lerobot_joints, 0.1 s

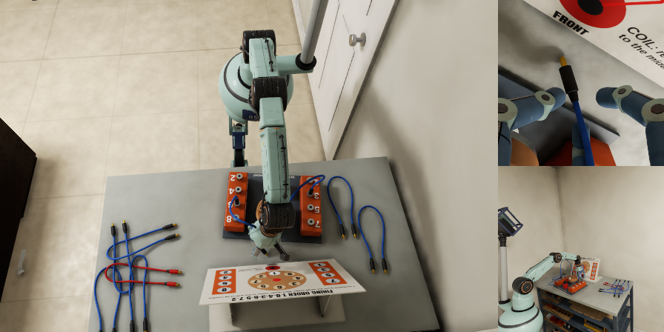R joints 1 54 49 -12 68 92, 660 -65 56, 1 -19 -98, 2 -98 19, 34, tips 0 -25 147, 21 12 147, -21 12 147. Torso joints 272. Base. Camera 1010 -122 1213, -49 4 -87, 8 100 0
{"j1.pos": 1.4, "j2.pos": 54.5, "j3.pos": 49.2, "j4.pos": -11.7, "j5.pos": 67.9, "j6.pos": 91.6, "grip.pos": 24, "thumb_x.pos": 0.0, "thumb_y.pos": -25.0, "thumb_z.pos": 146.9, "index_x.pos": 21.4, "index_y.pos": 12.3, "index_z.pos": 146.6, "middle_x.pos": -21.4, "middle_y.pos": 12.3, "middle_z.pos": 146.7, "t1.pos": 272.0, "forward.pos": 0.0, "left.pos": 0.0, "turn_left.pos": 0.0}

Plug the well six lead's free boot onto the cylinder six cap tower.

{"j1.pos": 1.7, "j2.pos": 54.1, "j3.pos": 51.2, "j4.pos": -11.8, "j5.pos": 66.4, "j6.pos": 91.6, "grip.pos": 17, "thumb_x.pos": 0.0, "thumb_y.pos": -20.2, "thumb_z.pos": 145.9, "index_x.pos": 18.0, "index_y.pos": 10.3, "index_z.pos": 145.6, "middle_x.pos": -17.4, "middle_y.pos": 9.8, "middle_z.pos": 145.7, "t1.pos": 272.0, "forward.pos": 0.0, "left.pos": -0.1, "turn_left.pos": 0.0}
